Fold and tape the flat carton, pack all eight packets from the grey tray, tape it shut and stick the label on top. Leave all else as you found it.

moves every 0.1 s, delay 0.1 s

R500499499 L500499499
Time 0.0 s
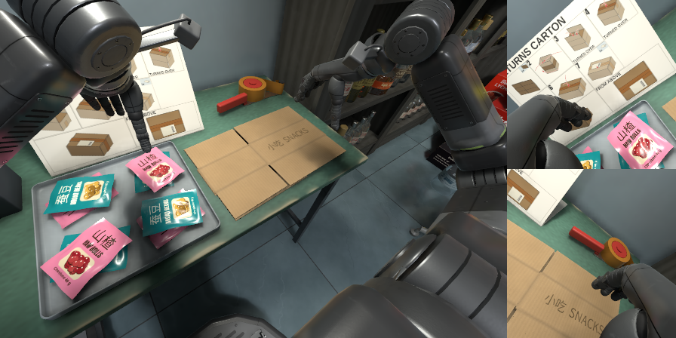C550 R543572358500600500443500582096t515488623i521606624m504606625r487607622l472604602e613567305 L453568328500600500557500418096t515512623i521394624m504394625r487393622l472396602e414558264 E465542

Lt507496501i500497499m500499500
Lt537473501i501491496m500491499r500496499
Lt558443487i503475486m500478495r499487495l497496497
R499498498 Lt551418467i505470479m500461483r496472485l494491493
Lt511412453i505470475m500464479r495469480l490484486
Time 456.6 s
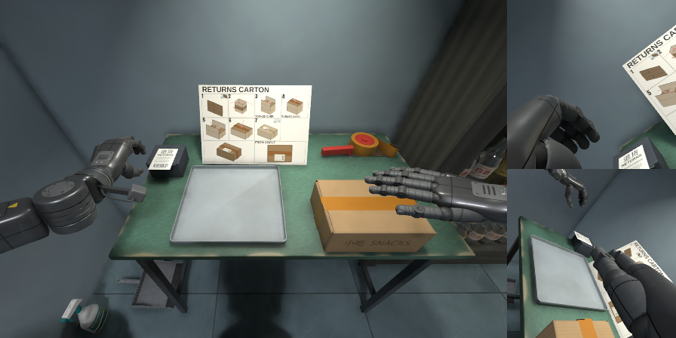C544 R572588306471594518420466549029t555604575i527643597m504654602r482645598l460623585e636544218 L425594357499577564502564423034t515477624i521429625m504429626r488428621l472426609e366563257 E503541

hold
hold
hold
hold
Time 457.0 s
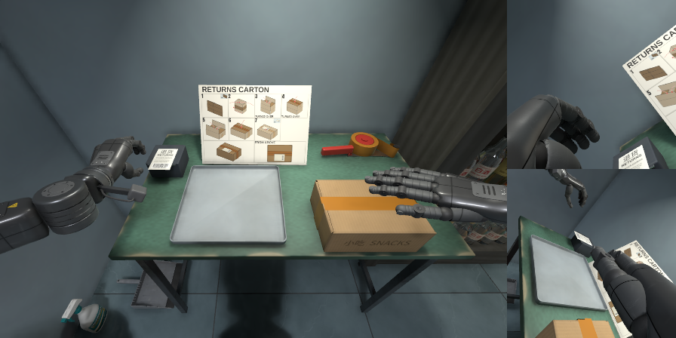C544 R572588306471594518420466549029t555604575i527643597m504654602r482645598l460623585e636544218 L425594357499577564502564423034t515477624i521429625m504429626r488428621l472426609e366563257 E503541

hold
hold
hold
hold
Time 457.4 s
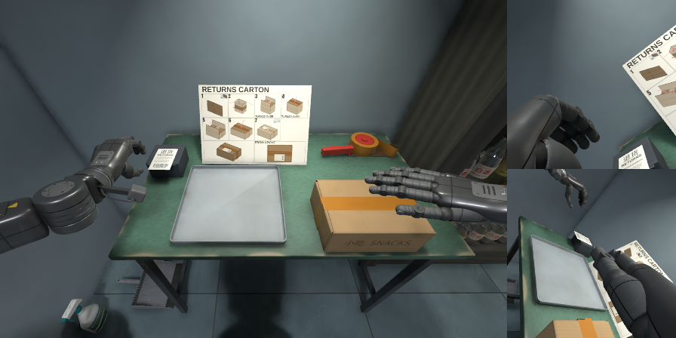C544 R572588306471594518420466549029t555604575i527643597m504654602r482645598l460623585e636544218 L425594357499577564502564423034t515477624i521429625m504429626r488428621l472426609e366563257 E503541

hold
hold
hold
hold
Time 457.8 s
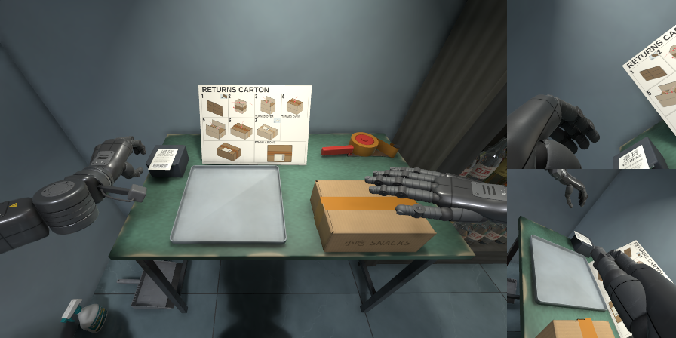C544 R572588306471594518420466549029t555604575i527643597m504654602r482645598l460623585e636544218 L425594357499577564502564423034t515477624i521429625m504429626r488428621l472426609e366563257 E503541

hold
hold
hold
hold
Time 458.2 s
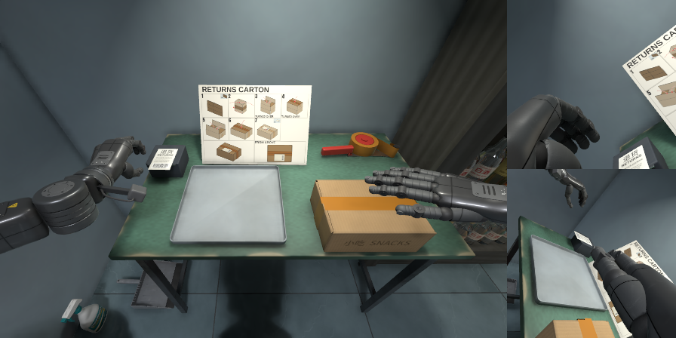C544 R572588306471594518420466549029t555604575i527643597m504654602r482645598l460623585e636544218 L425594357499577564502564423034t515477624i521429625m504429626r488428621l472426609e366563257 E503541

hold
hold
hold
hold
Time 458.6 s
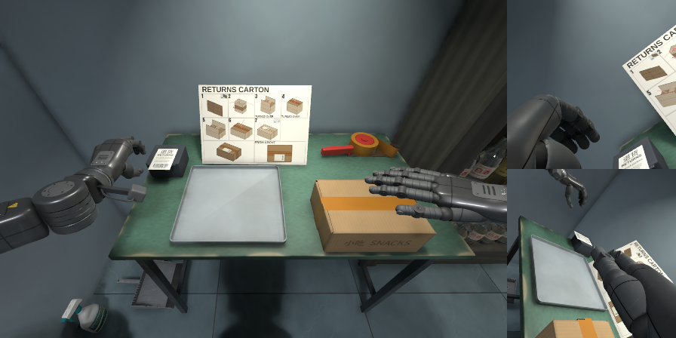C544 R572588306471594518420466549029t555604575i527643597m504654602r482645598l460623585e636544218 L425594357499577564502564423034t515477624i521429625m504429626r488428621l472426609e366563257 E503541

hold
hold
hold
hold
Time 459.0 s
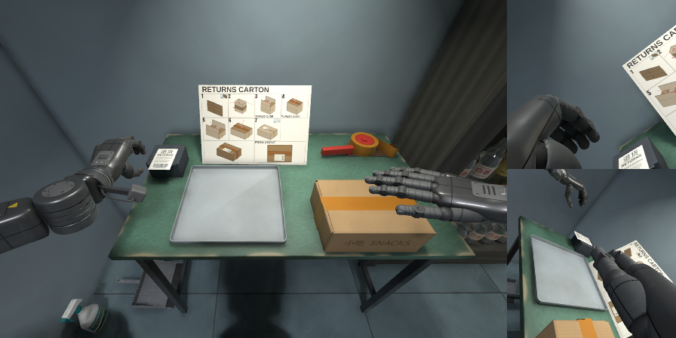C544 R572588306471594518420466549029t555604575i527643597m504654602r482645598l460623585e636544218 L425594357499577564502564423034t515477624i521429625m504429626r488428621l472426609e366563257 E503541

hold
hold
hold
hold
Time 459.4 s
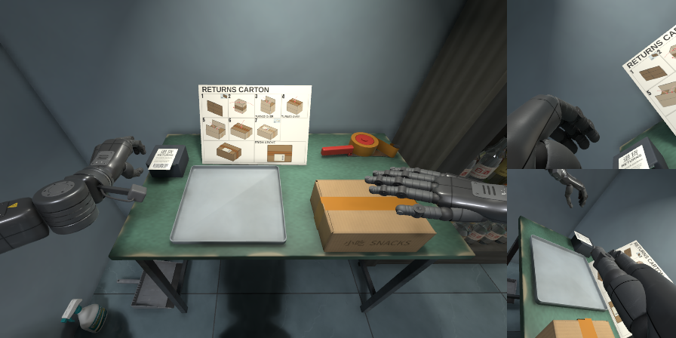C544 R572588306471594518420466549029t555604575i527643597m504654602r482645598l460623585e636544218 L425594357499577564502564423034t515477624i521429625m504429626r488428621l472426609e366563257 E503541

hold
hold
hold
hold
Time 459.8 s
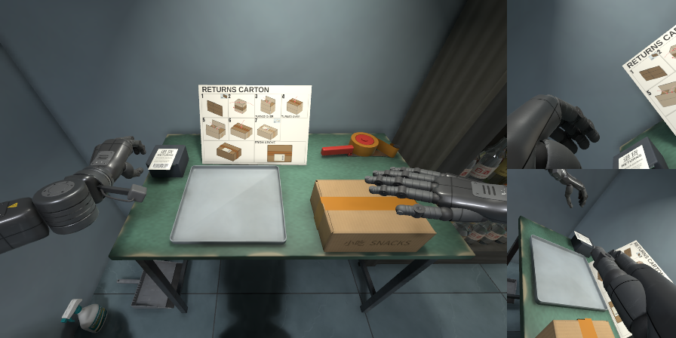C544 R572588306471594518420466549029t555604575i527643597m504654602r482645598l460623585e636544218 L425594357499577564502564423034t515477624i521429625m504429626r488428621l472426609e366563257 E503541

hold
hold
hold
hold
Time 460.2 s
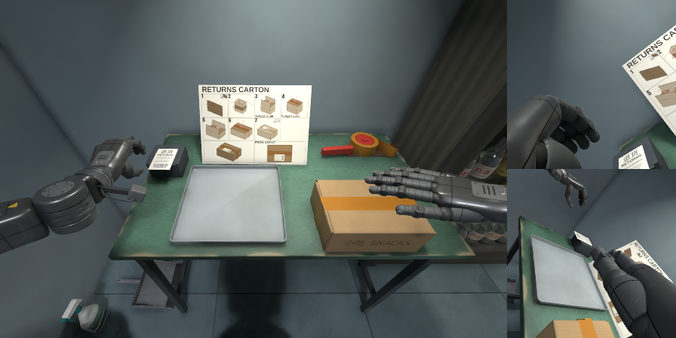C544 R572588306471594518420466549029t555604575i527643597m504654602r482645598l460623585e636544218 L425594357499577564502564423034t515477624i521429625m504429626r488428621l472426609e366563257 E503541

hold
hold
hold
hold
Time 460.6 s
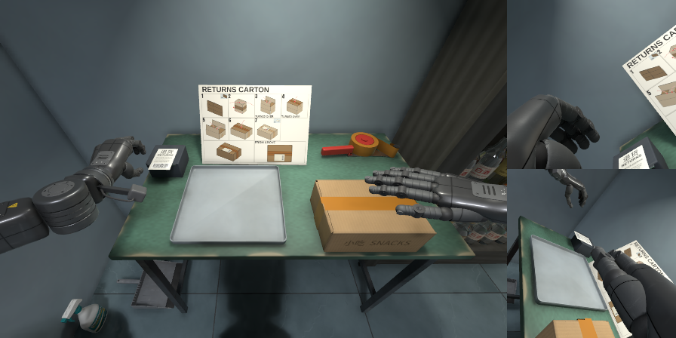C544 R572588306471594518420466549029t555604575i527643597m504654602r482645598l460623585e636544218 L425594357499577564502564423034t515477624i521429625m504429626r488428621l472426609e366563257 E503541

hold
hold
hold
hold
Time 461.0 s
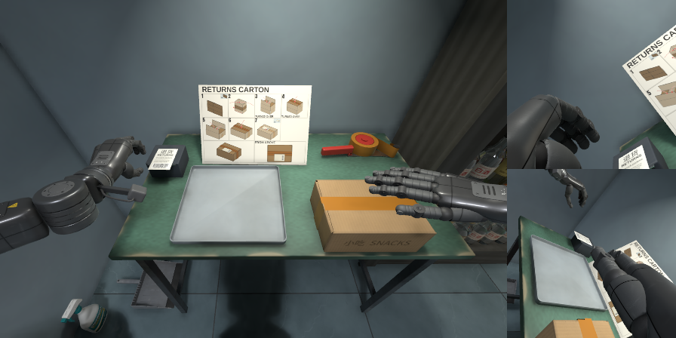C544 R572588306471594518420466549029t555604575i527643597m504654602r482645598l460623585e636544218 L425594357499577564502564423034t515477624i521429625m504429626r488428621l472426609e366563257 E503541

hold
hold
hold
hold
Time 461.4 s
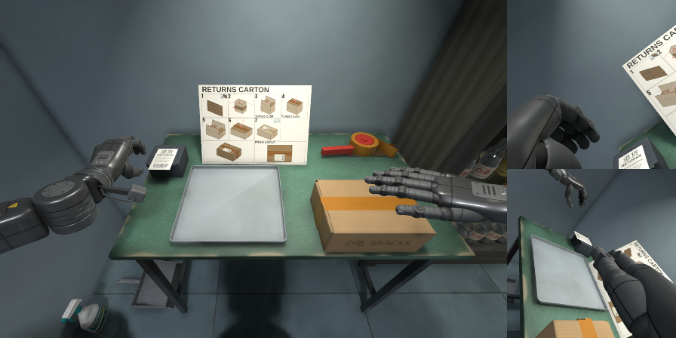C544 R572588306471594518420466549029t555604575i527643597m504654602r482645598l460623585e636544218 L425594357499577564502564423034t515477624i521429625m504429626r488428621l472426609e366563257 E503541

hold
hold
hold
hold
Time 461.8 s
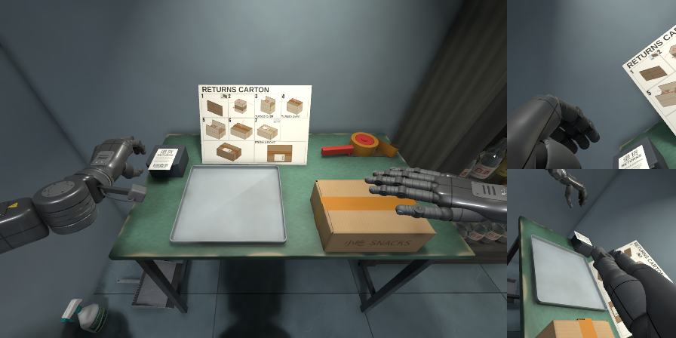C544 R572588306471594518420466549029t555604575i527643597m504654602r482645598l460623585e636544218 L425594357499577564502564423034t515477624i521429625m504429626r488428621l472426609e366563257 E503541

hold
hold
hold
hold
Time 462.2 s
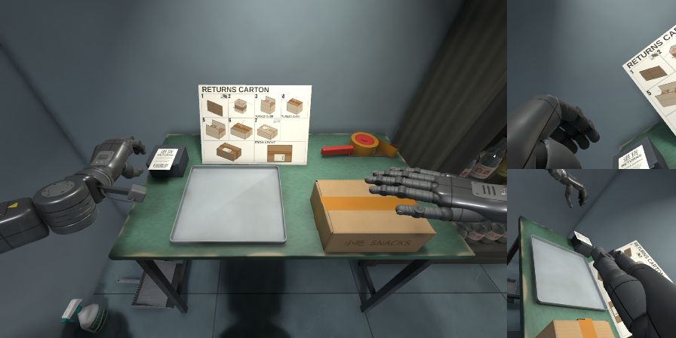C544 R572588306471594518420466549029t555604575i527643597m504654602r482645598l460623585e636544218 L425594357499577564502564423034t515477624i521429625m504429626r488428621l472426609e366563257 E503541

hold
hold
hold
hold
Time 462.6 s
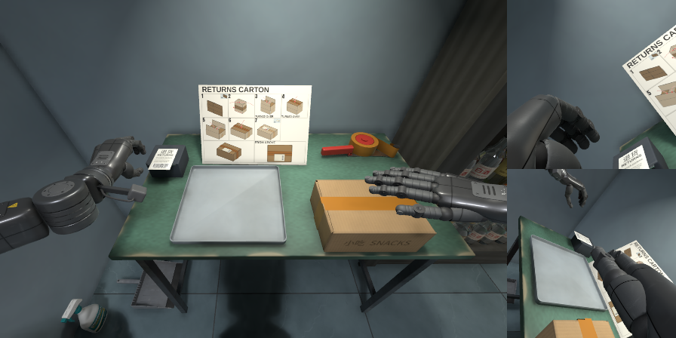C544 R572588306471594518420466549029t555604575i527643597m504654602r482645598l460623585e636544218 L425594357499577564502564423034t515477624i521429625m504429626r488428621l472426609e366563257 E503541

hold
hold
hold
L494516513
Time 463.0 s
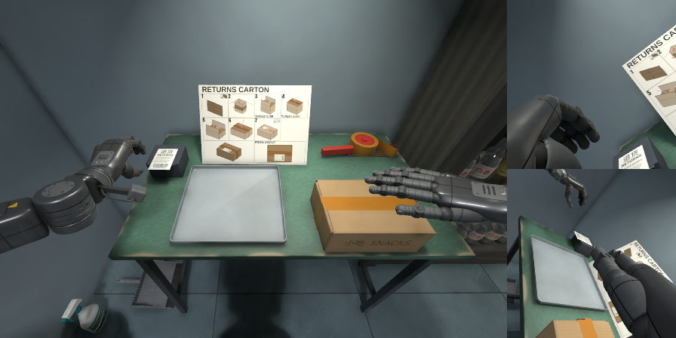C544 R572588306471594518420466549029t555604575i527643597m504654602r482645598l460623585e636544218 L425594357499577564502564423034t515477624i521429625m504429626r488428621l472426609e366563257 E503541

L489532525500501500500
L487542532500502500500
L486541533500502500500
L486540532500502500500
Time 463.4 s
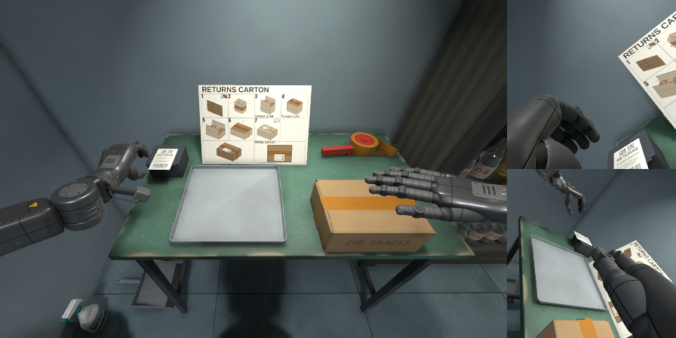C544 R572588306471594518420466549029t555604575i527643597m504654602r482645598l460623585e636544218 L422605365500577564501564423034t515477624i521429625m504429626r488428621l472426609e367567260 E503541

L487537529
L492524518
L497509507
hold
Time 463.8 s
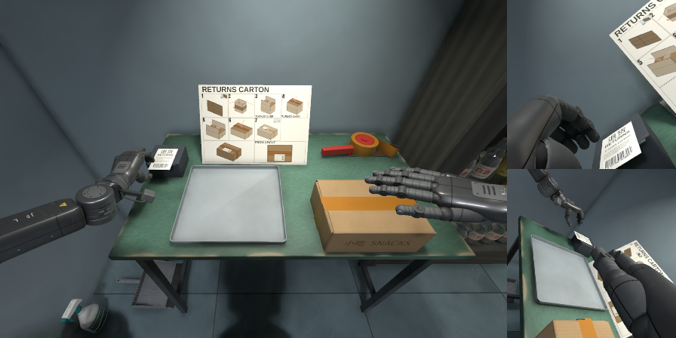C544 R572588306471594518420466549029t555604575i527643597m504654602r482645598l460623585e636544217 L417619376501577564499564423034t515477624i521429625m504429626r488428621l472426609e371575266 E503541

hold
hold
hold
L501500502
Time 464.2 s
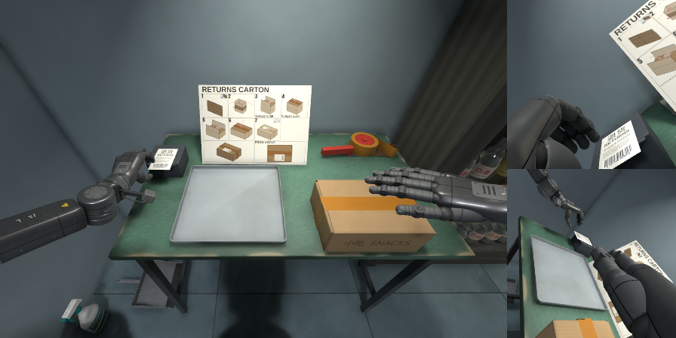C544 R572588306471594518420466549029t555604575i527643597m504654602r482645598l460623585e636544218 L417620376501577564499564423034t515477624i521429625m504429626r488428621l472426609e371575266 E503541

hold
L501499501
hold
hold
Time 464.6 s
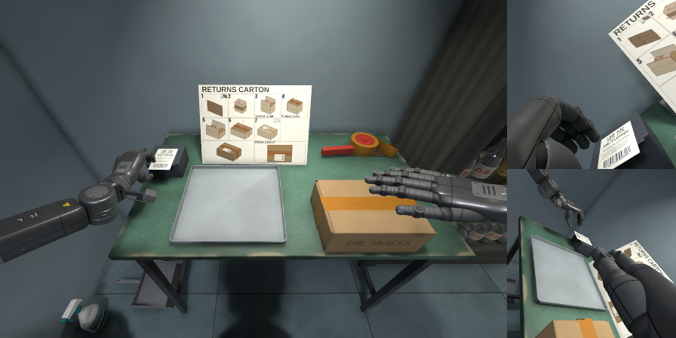C544 R572588306471594518420466549029t555604575i527643597m504654602r482645598l460623585e636544217 L417620376501577564499564423034t515477624i521429625m504429626r488428621l472426609e372575266 E503541

hold
hold
hold
hold
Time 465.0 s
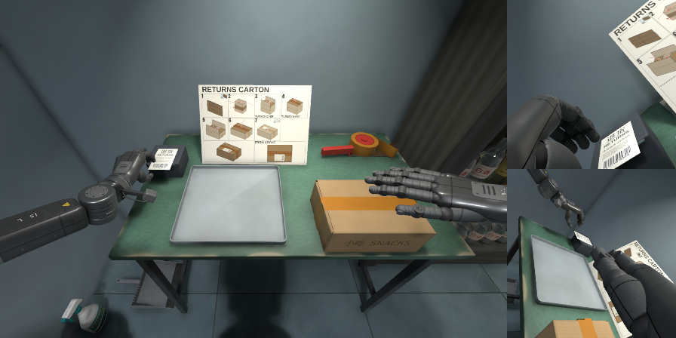C544 R572588306471594518420466549029t555604575i527643597m504654602r482645598l460623585e636544217 L417619376501577564499564423034t515477624i521429625m504429626r488428621l472426609e372575266 E503541

hold
hold
hold
hold
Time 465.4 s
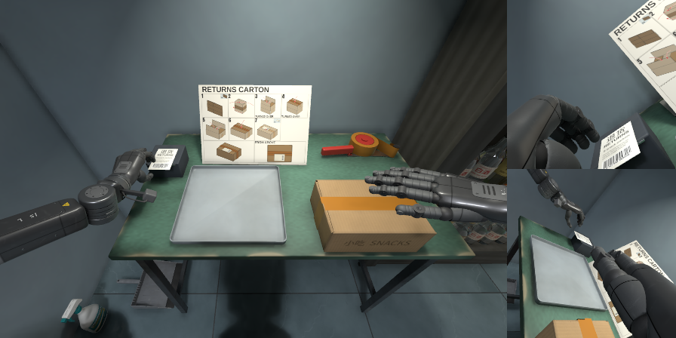C544 R572588306471594518420466549029t555604575i527643597m504654602r482645598l460623585e636544217 L417619376501577564499564423034t515477624i521429625m504429626r488428621l472426609e372575266 E503541

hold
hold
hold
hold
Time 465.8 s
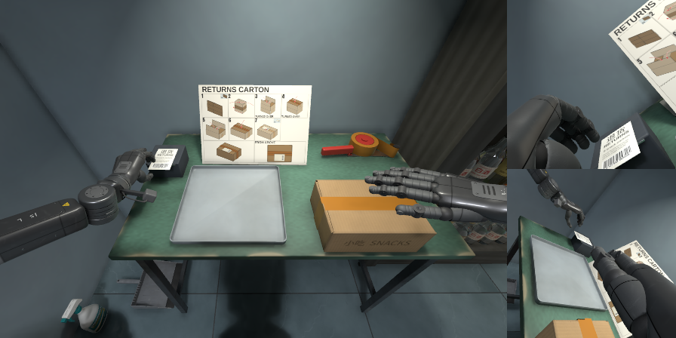C544 R572588306471594518420466549029t555604575i527643597m504654602r482645598l460623585e636544217 L417619376501577564499564423034t515477624i521429625m504429626r488428621l472426609e372575266 E503541

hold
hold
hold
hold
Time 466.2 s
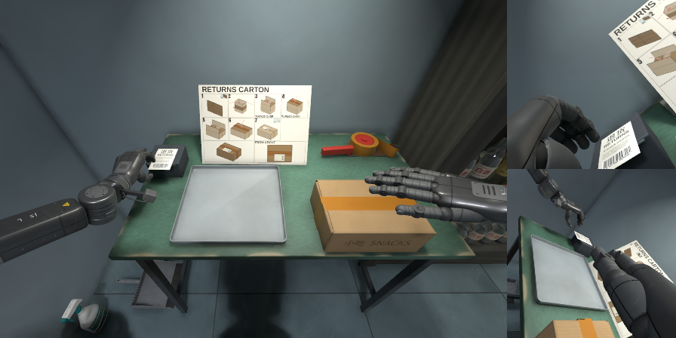C544 R572588306471594518420466549029t555604575i527643597m504654602r482645598l460623585e636544217 L417619376501577564499564423034t515477624i521429625m504429626r488428621l472426609e372575266 E503541

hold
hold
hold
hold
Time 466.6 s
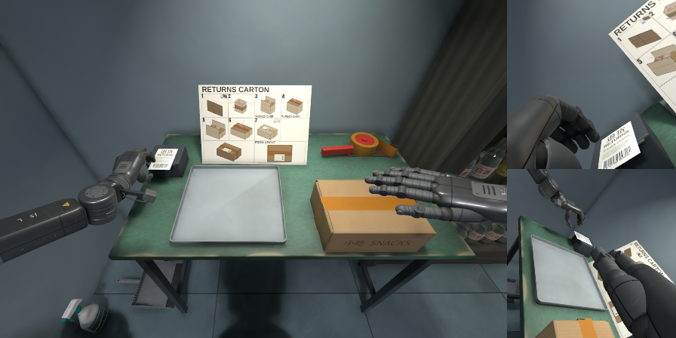C544 R572588306471594518420466549029t555604575i527643597m504654602r482645598l460623585e636544217 L417619376501577564499564423034t515477624i521429625m504429626r488428621l472426609e372575266 E503541

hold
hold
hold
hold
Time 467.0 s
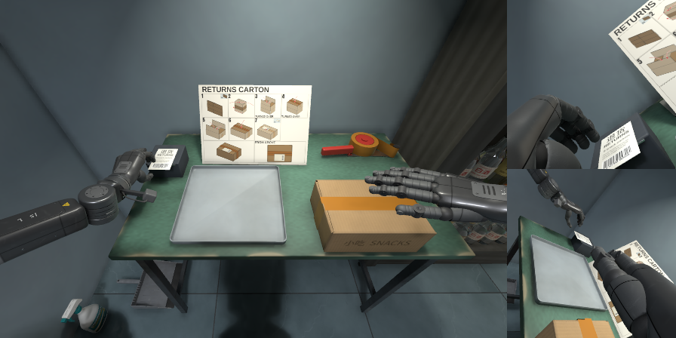C544 R572588306471594518420466549029t555604575i527643597m504654602r482645598l460623585e636544217 L417619376501577564499564423034t515477624i521429625m504429626r488428621l472426609e372575266 E503541

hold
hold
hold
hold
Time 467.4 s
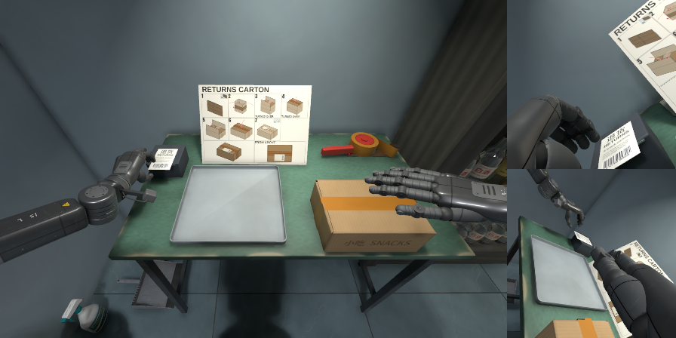C544 R572588306471594518420466549029t555604575i527643597m504654602r482645598l460623585e636544217 L417619376501577564499564423034t515477624i521429625m504429626r488428621l472426609e372575266 E503541

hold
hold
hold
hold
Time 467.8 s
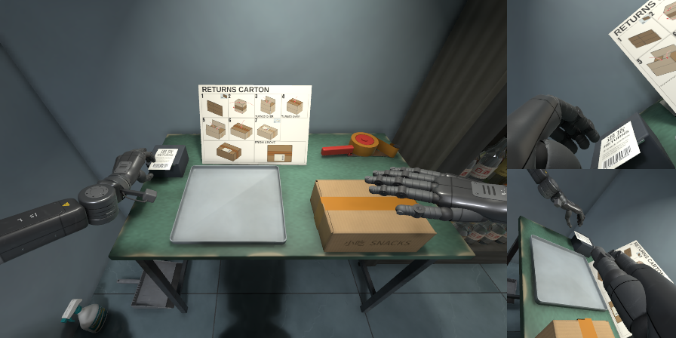C544 R572588306471594518420466549029t555604575i527643597m504654602r482645598l460623585e636544217 L417619376501577564499564423034t515477624i521429625m504429626r488428621l472426609e372575266 E503541

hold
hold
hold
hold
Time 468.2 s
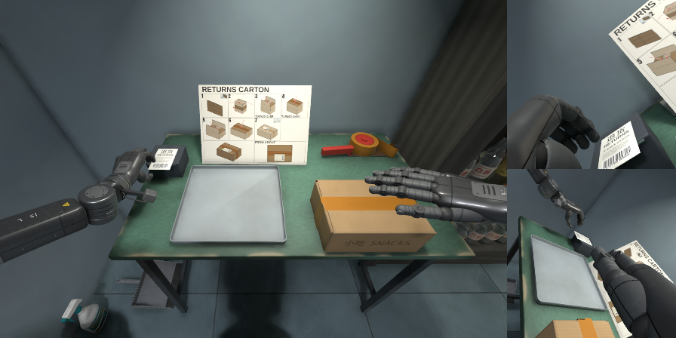C544 R572588306471594518420466549029t555604575i527643597m504654602r482645598l460623585e636544217 L417619376501577564499564423034t515477624i521429625m504429626r488428621l472426609e372575266 E503541

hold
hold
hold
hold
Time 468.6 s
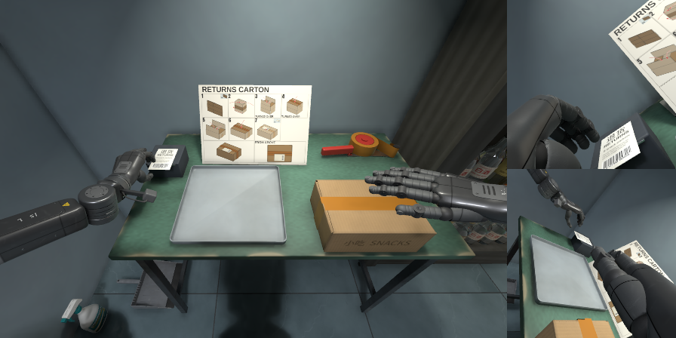C544 R572588306471594518420466549029t555604575i527643597m504654602r482645598l460623585e636544217 L417619376501577564499564423034t515477624i521429625m504429626r488428621l472426609e372575266 E503541

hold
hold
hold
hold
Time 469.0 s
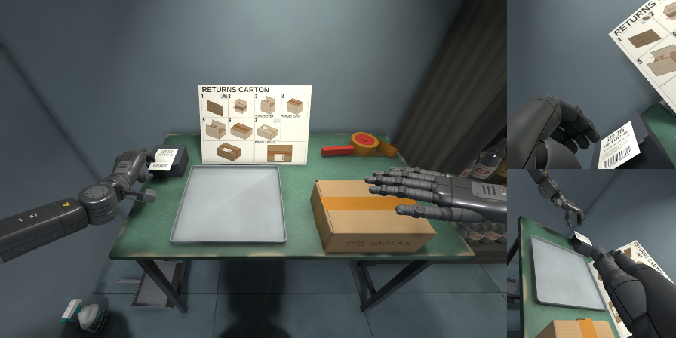C544 R572588306471594518420466549029t555604575i527643597m504654602r482645598l460623585e636544217 L417619376501577564499564423034t515477624i521429625m504429626r488428621l472426609e372575266 E503541

L499510507
L499519513e508509511
L499525516
L499521516
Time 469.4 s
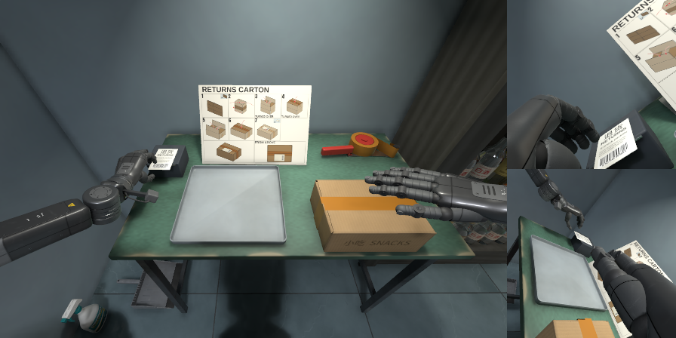C544 R572588306471594518420466549029t555604575i527643597m504654602r482645598l460623585e636544218 L417623379501577564499564423034t515477624i521429625m504429626r488428621l472426609e373577269 E503541

L499518515
L499512516
L499506516
L500502515
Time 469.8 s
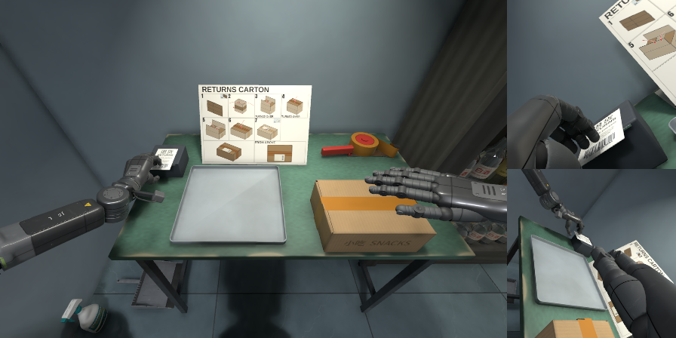C544 R572588306471594518420466549029t555604575i527643597m504654602r482645598l460623585e636544217 L417631385501577564499564423034t515477624i521429625m504429626r488428621l472426609e378582273 E503541

L500500509
L500500503
hold
L500499499500501500500
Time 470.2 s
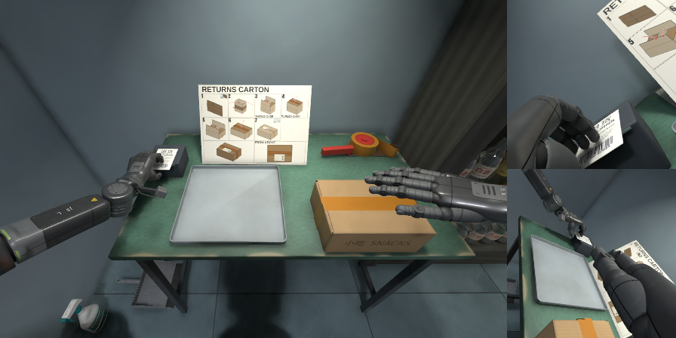C544 R572588306471594518420466549029t555604575i527643597m504654602r482645598l460623585e636544217 L416632389501577564499564423034t515477624i521429625m504429626r488428621l472426609e380584275 E503541

hold
L500499500500500500500
hold
hold
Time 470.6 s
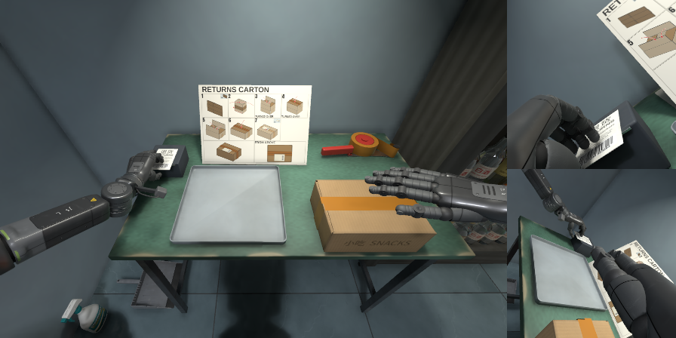C544 R572588306471594518420466549029t555604575i527643597m504654602r482645598l460623585e636544217 L417632389501577564499564423034t515477624i521429625m504429626r488428621l472426609e380584275 E503541

hold
hold
hold
hold
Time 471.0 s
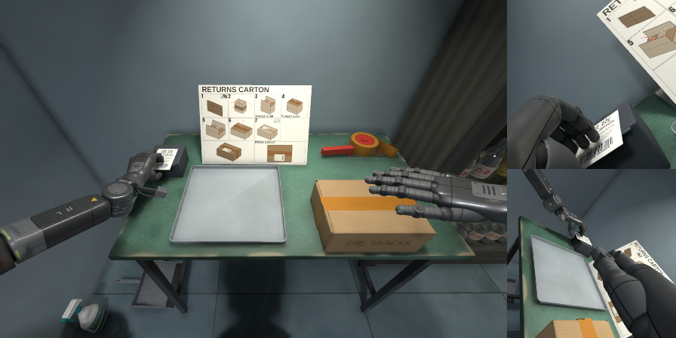C544 R572588306471594518420466549029t555604575i527643597m504654602r482645598l460623585e636544217 L417632389501577564499564423034t515477624i521429625m504429626r488428621l472426609e380584275 E503541

hold
hold
hold
hold
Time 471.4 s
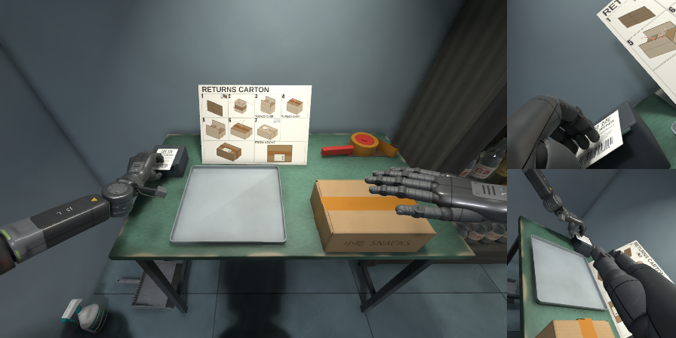C544 R572588306471594518420466549029t555604575i527643597m504654602r482645598l460623585e636544217 L417632389501577564499564423034t515477624i521429625m504429626r488428621l472426609e380584275 E503541

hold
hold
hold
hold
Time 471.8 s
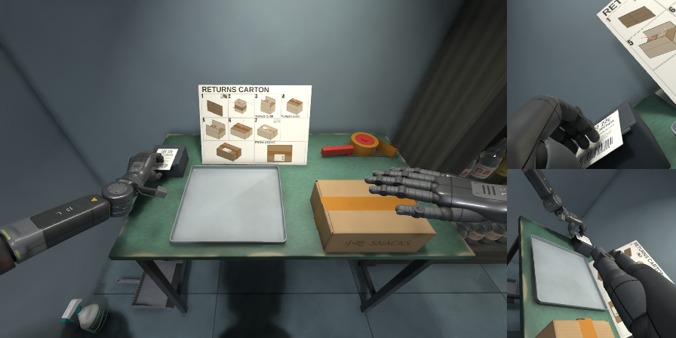C544 R572588306471594518420466549029t555604575i527643597m504654602r482645598l460623585e636544217 L417632389501577564499564423034t515477624i521429625m504429626r488428621l472426609e380584275 E503541

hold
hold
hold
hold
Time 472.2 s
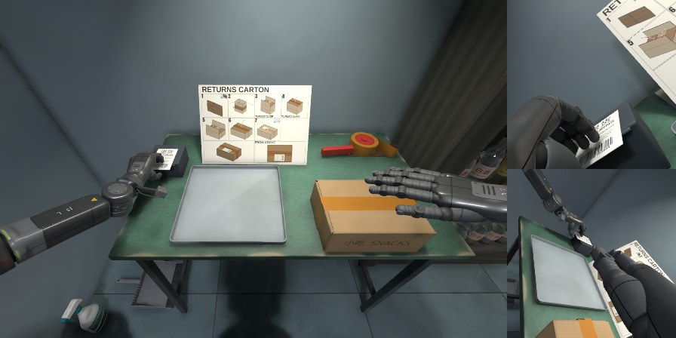C544 R572588306471594518420466549029t555604575i527643597m504654602r482645598l460623585e636544217 L417632389501577564499564423034t515477624i521429625m504429626r488428621l472426609e380584275 E503541

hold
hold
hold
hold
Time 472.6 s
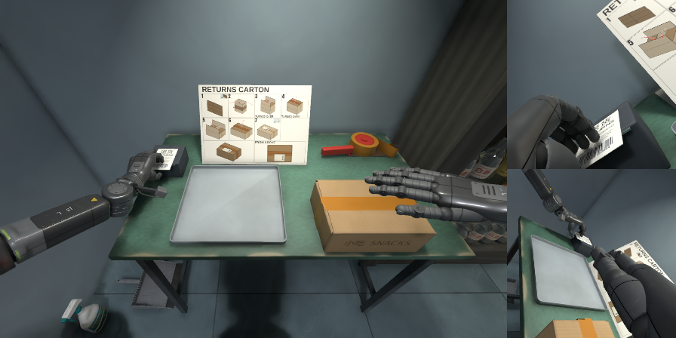C544 R572588306471594518420466549029t555604575i527643597m504654602r482645598l460623585e636544217 L417632389501577564499564423034t515477624i521429625m504429626r488428621l472426609e380584275 E503541

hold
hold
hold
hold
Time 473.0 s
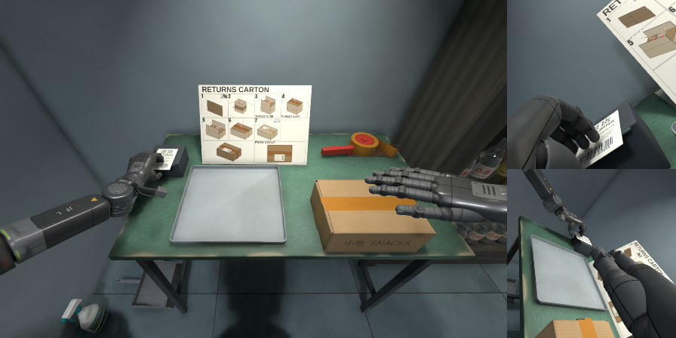C544 R572588306471594518420466549029t555604575i527643597m504654602r482645598l460623585e636544217 L417632389501577564499564423034t515477624i521429625m504429626r488428621l472426609e380584275 E503541

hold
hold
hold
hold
